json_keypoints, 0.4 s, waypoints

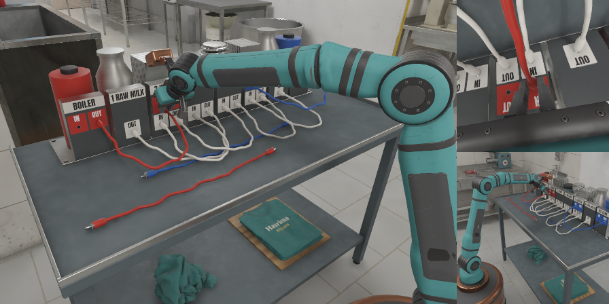R 738 599 126, 64 28 -72, -39 92 0, 17. Camera -302 640 568, 84 -21 -51, -23 -97 2
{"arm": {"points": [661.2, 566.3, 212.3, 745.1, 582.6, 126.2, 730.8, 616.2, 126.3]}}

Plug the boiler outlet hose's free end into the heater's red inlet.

{"arm": {"points": [674.5, 572.5, 211.1, 756.3, 597.1, 126.2, 748.4, 615.5, 126.3]}}
